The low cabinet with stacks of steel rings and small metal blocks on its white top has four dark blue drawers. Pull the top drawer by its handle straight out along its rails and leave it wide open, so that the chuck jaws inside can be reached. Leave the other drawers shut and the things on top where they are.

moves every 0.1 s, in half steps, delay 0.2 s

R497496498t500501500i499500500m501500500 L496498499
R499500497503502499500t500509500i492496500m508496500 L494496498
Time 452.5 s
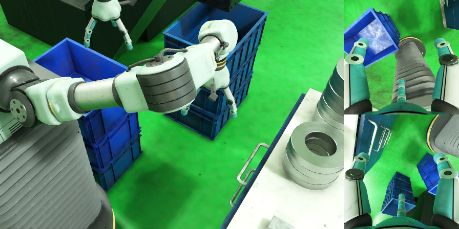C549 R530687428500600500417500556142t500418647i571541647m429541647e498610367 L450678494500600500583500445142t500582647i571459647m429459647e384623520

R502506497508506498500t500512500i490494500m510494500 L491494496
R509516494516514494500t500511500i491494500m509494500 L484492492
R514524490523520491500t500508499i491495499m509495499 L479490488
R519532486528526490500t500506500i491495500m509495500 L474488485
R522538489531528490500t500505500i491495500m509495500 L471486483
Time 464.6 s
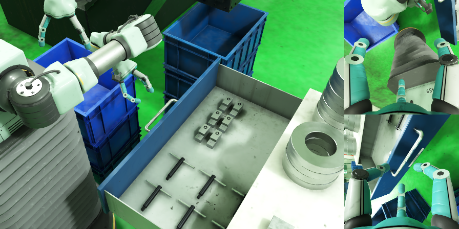C549 R478729478567563461447577535061t500462646i533519647m467519647e480651461 L420666477500600500583500445142t500582647i571459647m429459647e371615526

hold
hold
hold
hold
hold
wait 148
done
